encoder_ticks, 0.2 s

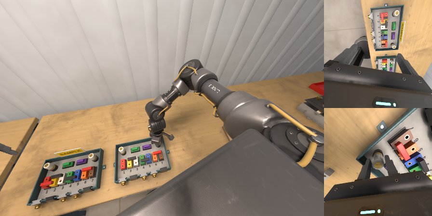R joints 82 19 -126 107 -55 -18 -53, 413 -168 62, 0 0 -100, -74 67 0, 38. L joints 132 52 -128 124 -74 19 -147, 430 370 373, 0 0 -100, 84 -54 0, 110. Torso joints 913. Base. Head -28 49. Camera 119 -37 756, 58 -31 -75, -48 -88 0
2984,2264,616,3268,1425,1845,1445,38,3553,2639,595,3454,1204,2265,377,110,913,0,0,2048,1724,2603

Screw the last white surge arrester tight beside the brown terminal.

2983,2265,614,3268,1427,1844,1094,38,3552,2639,595,3454,1204,2264,378,110,914,0,0,2048,1724,2603
